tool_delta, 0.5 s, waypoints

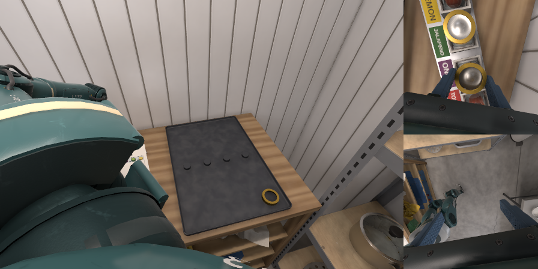R 339 196 -357, 0 100 0, 35 0 -94, 110. L -414 528 555, -26 97 -6, -20 1 98, 57. Base. Head 50 42. Camera 633, 0 67 74, 100 0 0

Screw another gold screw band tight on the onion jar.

R500500500500500500500 L499501504500500500489 B501500500 E500500
